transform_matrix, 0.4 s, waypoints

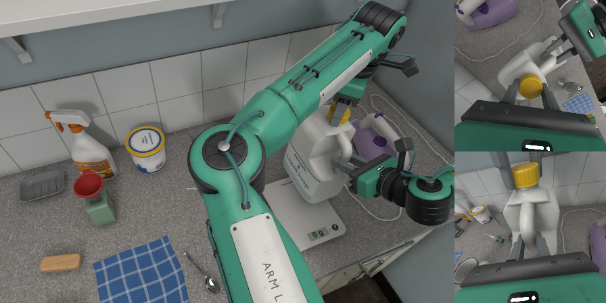R 559 -105 1138, 89 15 -42, 17 -99 0, 24. L 623 -103 1233, 1 1 -100, -71 71 0, 46. Camera 251 330 1717, 57 -25 -78, -37 -93 3
right matrix: 0.414 0.167 0.895 0.559 0.073 -0.986 0.150 -0.105 0.907 0.003 -0.420 1.138; gripper: 0.024
left matrix: -0.708 -0.707 0.009 0.623 -0.706 0.708 0.014 -0.103 -0.016 0.003 -1.000 1.233; gripper: 0.046

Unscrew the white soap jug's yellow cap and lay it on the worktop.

right matrix: 0.406 0.174 0.897 0.561 0.073 -0.985 0.158 -0.103 0.911 0.001 -0.413 1.140; gripper: 0.000
left matrix: -0.044 -0.999 0.004 0.620 -0.999 0.044 -0.002 -0.105 0.002 -0.005 -1.000 1.234; gripper: 0.036
